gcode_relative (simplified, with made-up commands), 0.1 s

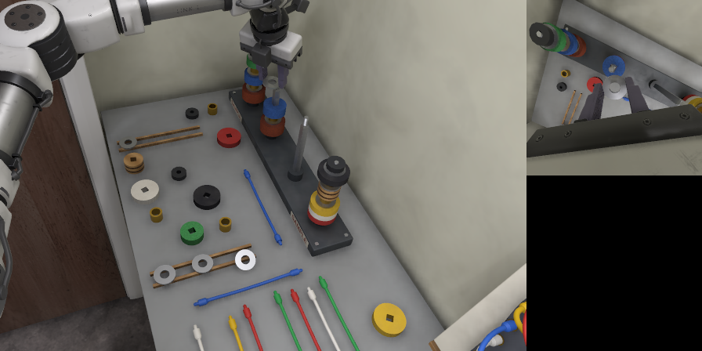R 902 50 1007, 27 3 -96, 12 -99 0, 36. Base. Camera 250 -369 1555, 57 36 -74, 61 -79 8

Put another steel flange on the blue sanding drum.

G91 G1 X5.3 Y1.0 Z-1.3 A0.0 B0.0 C0.0 S25.8
